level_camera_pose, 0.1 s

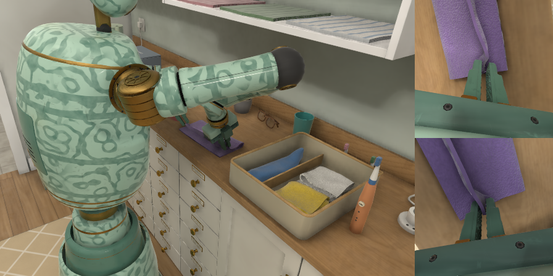R 80 565 954, 25 91 33, 78 -39 49, 9. L -73 565 1126, 55 83 -10, -83 53 -15, 9. Base. Camera 600, 2 49 87, 100 -3 0
R520641488525591533578461549009 L482641531555583490417553485009 B500500500

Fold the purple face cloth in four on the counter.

R521641489525591533578460549028 L483640532555583490417553485031
